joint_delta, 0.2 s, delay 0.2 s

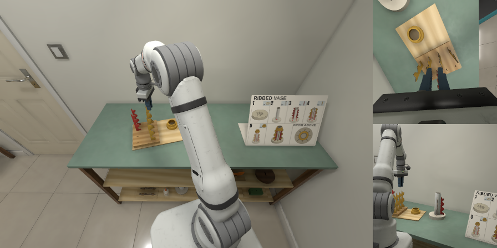R joints -12 32 84 0 64 -52, 643 121 1033, 1 0 -100, -90 45 -1, 13. Torso joints 492. Camera 0 125 1525, 66 -22 -71, -31 -95 0

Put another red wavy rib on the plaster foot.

R417563435502501387500
